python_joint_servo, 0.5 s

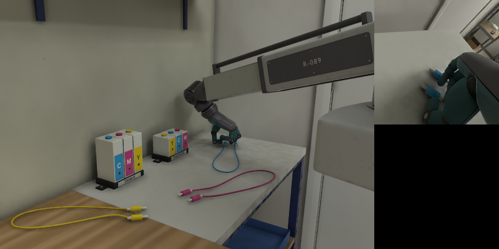R joints 2 75 232 -30 -97 134, 681 -127 3, 5 -5 -100, -68 -74 0, 9, tips 17 28 104, 17 67 105, 6 37 87, -8 31 78, -18 32 71. Torso joints 689. Base. Camera -175 693 378, 78 -58 -24, -60 -80 0
arm.servo_j([0.038, 1.304, 0.232, -0.520, -1.701, 2.337])
arm.gripper.move(0.009)
arm.move_thumb(0.017, 0.028, 0.104)
arm.move_index(0.017, 0.067, 0.105)
arm.move_middle(0.006, 0.037, 0.087)
arm.move_ring(-0.008, 0.031, 0.078)
arm.move_little(-0.018, 0.032, 0.071)
torso.move(0.689)
base.move(0.000, 0.000, 0.000)

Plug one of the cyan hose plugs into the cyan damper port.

arm.servo_j([0.037, 1.291, 0.234, -0.519, -1.688, 2.345])
arm.gripper.move(0.006)
arm.move_thumb(0.017, 0.031, 0.104)
arm.move_index(0.018, 0.064, 0.105)
arm.move_middle(0.006, 0.036, 0.087)
arm.move_ring(-0.009, 0.031, 0.078)
